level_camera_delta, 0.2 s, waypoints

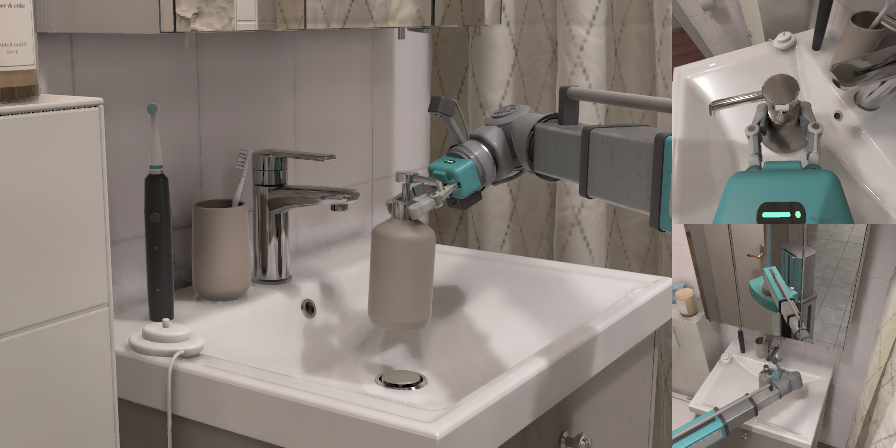R 86 234 1245, -76 38 -52, -57 0 83, 32. Camera 353, 0 20 98, 100 0 0

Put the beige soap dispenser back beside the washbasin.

R500474500501500498468
